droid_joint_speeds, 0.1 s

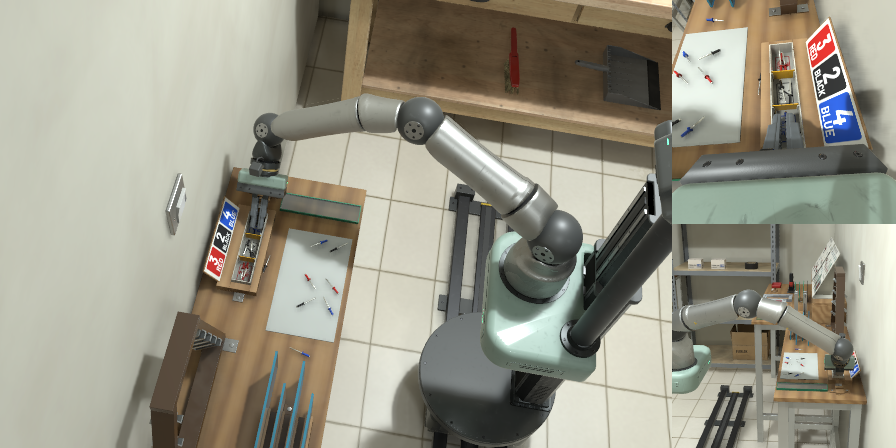R joints 25 64 24 61 23 70 -113, 696 -7 33, 0 70 -71, 100 0 0, 6. Torso joints 506. Camera 445 942 1659, 4 -52 -86, -98 -17 6

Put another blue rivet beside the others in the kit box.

[0.08, -0.23, 0.03, 0.29, 0.09, -0.16, 0.09, 0.92, 0.000]
